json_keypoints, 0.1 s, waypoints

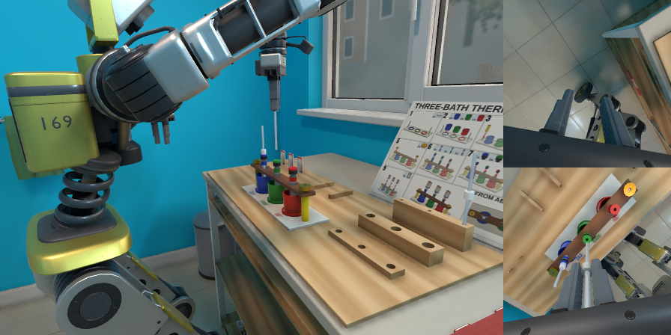R 407 -94 280, 0 0 -100, -77 -64 0, 13. L 270 410 152, 0 0 -100, 49 -87 0, 36. Base. Camera -92 -671 325, 56 78 -26, 80 -59 -5
{"right": {"points": [407.2, -94.4, 400.1, 419.8, -83.7, 280.0, 394.1, -105.1, 280.1]}, "left": {"points": [270.1, 410.4, 272.4, 283.5, 386.0, 152.4, 256.3, 434.7, 152.4]}, "base": [0.0, 0.0, 0.000]}

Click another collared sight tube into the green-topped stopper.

{"right": {"points": [406.9, -94.5, 396.0, 417.5, -85.6, 276.1, 396.4, -103.2, 276.0]}, "left": {"points": [269.1, 410.0, 272.5, 282.5, 385.6, 152.5, 255.3, 434.3, 152.5]}}
